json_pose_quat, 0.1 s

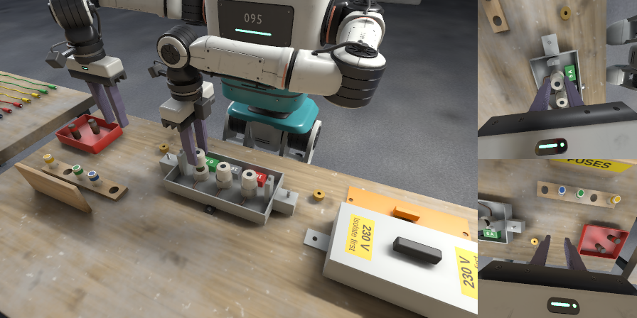R 436 -262 128, 0 0 -100, 4 -100 0, 36. L 426 -20 89, 0 0 -100, -100 1 0, 34. Base. Camera 807 294 521, -65 -34 -68, -45 89 -2
{"right": {"position": [0.436, -0.262, 0.128], "rotation": [0.002, -1.000, -0.019, 0.000], "gripper": 0.036}, "left": {"position": [0.426, -0.020, 0.089], "rotation": [0.000, 0.702, -0.712, -0.001], "gripper": 0.034}, "base": [0.000, 0.000, 0.000]}

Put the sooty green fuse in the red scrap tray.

{"right": {"position": [0.435, -0.217, 0.126], "rotation": [0.001, -1.000, -0.020, 0.000]}, "left": {"position": [0.425, -0.008, 0.118], "rotation": [0.000, 0.701, -0.713, 0.000], "gripper": 0.001}}
